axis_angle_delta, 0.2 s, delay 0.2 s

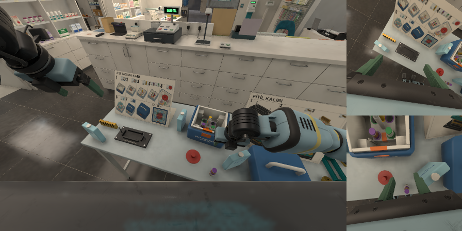R 353 -221 154, 22 -6 -97, -21 -98 1, 50. L 405 299 396, 42 0 -91, -1 -100 0, 110. Base. Head 0 47. Camera 94 0 620, 68 0 -73, 0 -100 0

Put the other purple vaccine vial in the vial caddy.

right position: -7.4 2.4 -4.6; rotation: 0.18 0.47 -0.86 4.9
left position: 0.0 0.0 0.0
base: 0.0 0.0 0.0
